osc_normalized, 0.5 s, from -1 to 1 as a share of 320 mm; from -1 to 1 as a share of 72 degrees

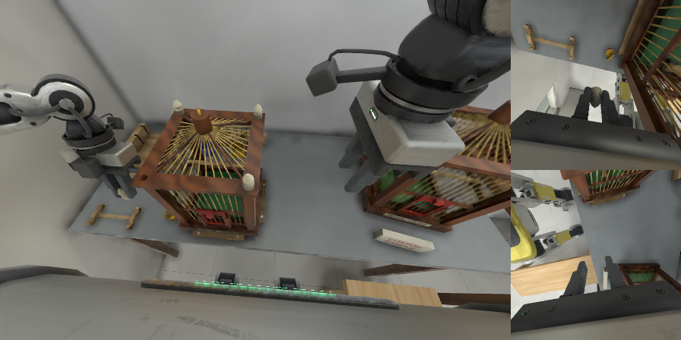R 269 -132 333, 0 -1 -100, 100 -2 0, 34. L 277 321 197, -30 0 -95, -2 -100 0, 19. Base. Head 4 55. Camera 112 5 550, 57 4 -82, 7 -100 0

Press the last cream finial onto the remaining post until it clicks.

[0.000, 0.000, 0.000, 0.000, 0.000, 0.000, 0.38, -0.005, -0.148, 0.378, 0.000, 0.000, 0.000, 1.00, 0.000, 0.000, 0.000, 0.000, 0.000]
